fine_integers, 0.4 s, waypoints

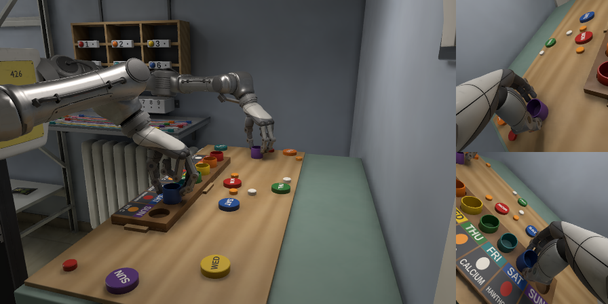R 604 -9 920, 0 0 -100, 96 29 0, 35, tips 14 24 134, 26 75 135, 7 75 135, -11 47 60. L 689 435 906, 0 0 -100, -87 49 0, 44, tips 14 -20 134, 26 -81 136, 7 -80 136, -11 -44 71. Base. Camera 948 -630 1208, -31 91 -28, 95 32 0
60420,-920,92034,-18695,-25225,12,3503,1418,2391,13413,2582,7519,13548,665,7509,13507,-1085,4709,6026,68906,43484,90598,-15847,27126,-84,4406,1361,-2036,13405,2604,-8096,13555,675,-8029,13555,-1064,-4379,7091,0,0,0

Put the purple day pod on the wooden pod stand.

60476,-970,90921,-18704,-25231,17,3429,1418,2292,13422,2580,7628,13550,665,7615,13507,-1083,4649,6045,68926,43477,90356,-15844,27120,-81,2212,1397,-2154,13407,2605,-7155,13557,674,-7161,13558,-1064,-4370,7066,2,-2,-2
